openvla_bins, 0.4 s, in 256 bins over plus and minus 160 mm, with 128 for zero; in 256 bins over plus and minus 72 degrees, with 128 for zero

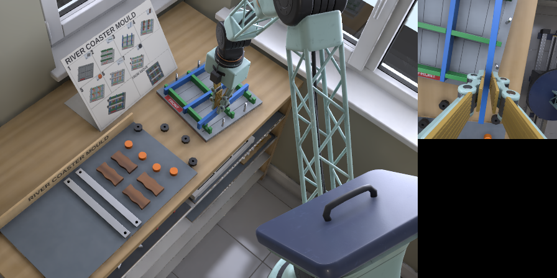R 35 -117 1720, -11 56 82, 73 61 -32, 11. Camera 2289, 9 -55 -83

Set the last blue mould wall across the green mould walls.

145 128 160 127 133 134 0
